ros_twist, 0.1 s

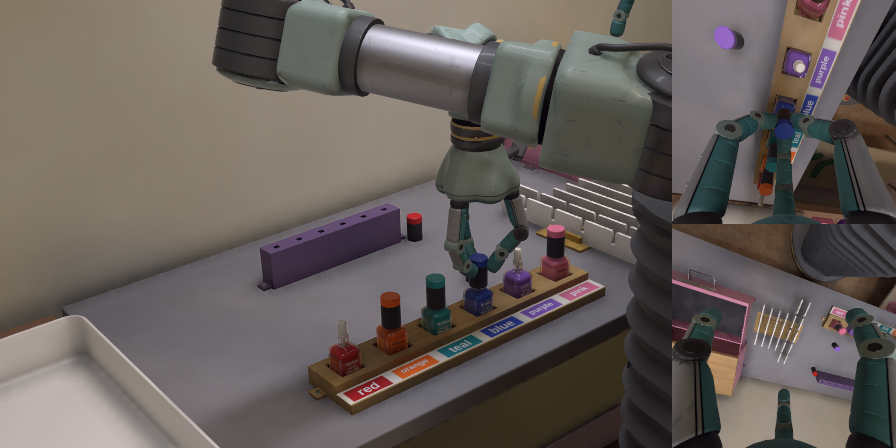R 433 -130 300, 0 0 -100, 0 100 0, 142, tips 0 -82 147, 71 41 147, -71 41 147. L 382 199 85, 0 0 -100, -57 -82 0, 16, tips 0 17 146, 14 -8 145, -14 -8 146. Base. Camera -531 749 616, 85 -34 -41, -40 -91 -6

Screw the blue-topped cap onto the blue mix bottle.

right_twist: {linear: {x: 0.000, y: 0.000, z: 0.000}, angular: {x: 0.00, y: 0.00, z: 0.00}}
right_gripper: {position: 0.142}
right_thumb: {thumb_x: 0.000, thumb_y: 0.000, thumb_z: 0.000}
right_index: {index_x: 0.000, index_y: 0.000, index_z: 0.000}
right_middle: {middle_x: 0.000, middle_y: 0.000, middle_z: 0.000}
left_twist: {linear: {x: 0.002, y: -0.001, z: -0.004}, angular: {x: -0.01, y: -0.01, z: -2.05}}
left_gripper: {position: 0.002}
left_thumb: {thumb_x: 0.000, thumb_y: 0.017, thumb_z: 0.002}
left_index: {index_x: 0.010, index_y: 0.000, index_z: 0.000}
left_middle: {middle_x: -0.010, middle_y: 0.000, middle_z: 0.010}
cmd_vel: {linear: {x: 0.000, y: 0.000}, angular: {z: 0.00}}
